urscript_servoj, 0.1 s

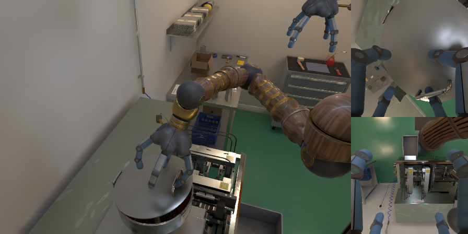R joints 47 112 -54 105 123 -115 -17, 535 -176 601, 0 0 -100, 0 100 0, 195, tips 0 -110 179, 109 0 179, 0 109 179, -109 0 179. L joints -18 89 72 136 -94 -79 17, 353 632 352, -7 43 -90, 70 -62 -35, 110, tips 0 65 179, 65 0 179, 0 -65 179, -66 0 179. Torso joints 833. Camera -136 817 979, 71 -36 -61, -45 -89 0
servoj([0.8248, 1.9564, -0.9496, 1.8317, 2.1540, -2.0080, -0.3053]) # right
rq_move(0) # right
set_thumb([0.000, -0.110, 0.179]) # right
set_index([0.109, 0.000, 0.179]) # right
set_middle([0.000, 0.109, 0.179]) # right
set_ring([-0.109, 0.000, 0.179]) # right
servoj([-0.3172, 1.5524, 1.2520, 2.3668, -1.6379, -1.3834, 0.3024]) # left
rq_move(111) # left
set_thumb([0.000, 0.065, 0.179]) # left
set_index([0.065, 0.000, 0.179]) # left
set_middle([0.000, -0.065, 0.179]) # left
set_ring([-0.066, 0.000, 0.179]) # left
set_torso([0.833])

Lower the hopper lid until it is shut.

servoj([-0.3223, 1.5485, 1.2794, 2.4075, -1.5841, -1.3738, 0.3050]) # left
set_index([0.064, 0.000, 0.179]) # left
set_ring([-0.064, -0.001, 0.178]) # left
